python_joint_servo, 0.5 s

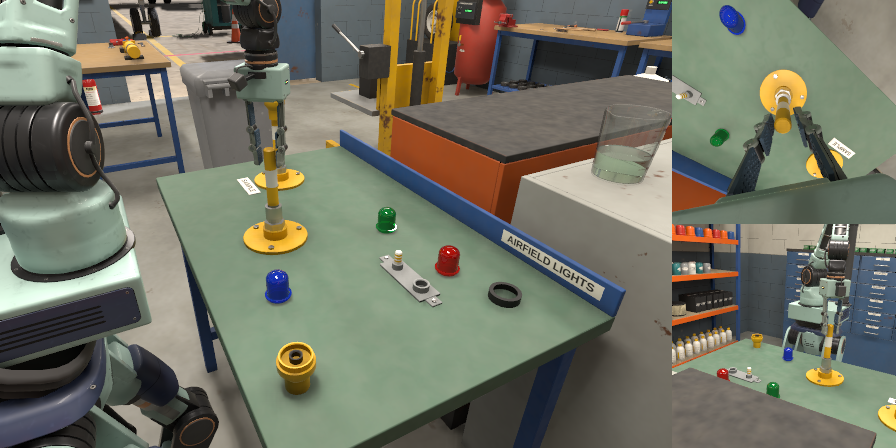R joints -63 22 -36 112 16 51 147, 396 238 1006, 1 1 -100, -79 61 0, 36. Torso joints 381. Base. Camera 108 -612 1335, 41 77 -49, 88 -47 0
arm.servo_j([-1.100, 0.378, -0.624, 1.956, 0.287, 0.885, 2.558])
arm.gripper.move(0.036)
torso.move(0.381)
base.move(0.000, 0.000, 0.000)

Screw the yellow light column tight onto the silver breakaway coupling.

arm.servo_j([-0.902, 0.341, -0.386, 1.955, 0.173, 0.866, 1.567])
